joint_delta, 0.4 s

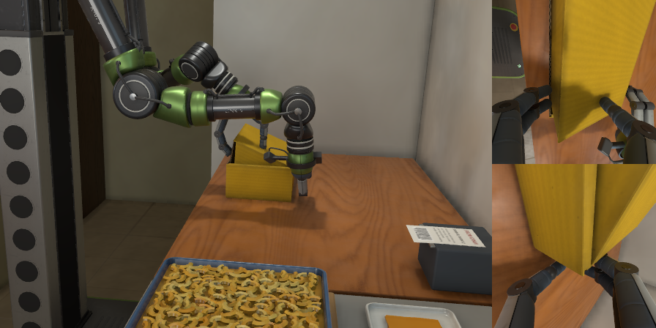R joints 0 19 76 7 -89 -88, 607 -107 47, 9 73 -68, -5 68 73, 22, tips 0 -20 146, 12 18 146, -12 19 146. L joints -49 3 108 -38 -75 -134, 455 -80 120, 22 -1 -98, 98 -2 22, 71, tips 0 47 145, 12 -41 147, -12 -41 147. Torso joints 641. Base. Camera 581 -1332 419, -9 96 -26, 99 10 3

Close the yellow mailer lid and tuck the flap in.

R500501499500500500501t500500500i500500500m500500500 L528529472589437461527t500513501i500485500m500485500 B500500500
